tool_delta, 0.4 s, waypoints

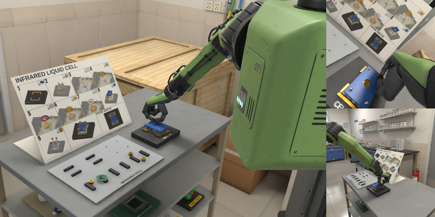R 6 614 1183, 0 100 0, -89 0 46, 3, tips 18 34 106, 19 59 107, 7 44 75, -10 40 66. Base. Camera 658, 3 42 91, 100 -7 0

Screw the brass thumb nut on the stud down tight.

R501500500500500500505t496497500i504504500m500500500r500500500 B500500500
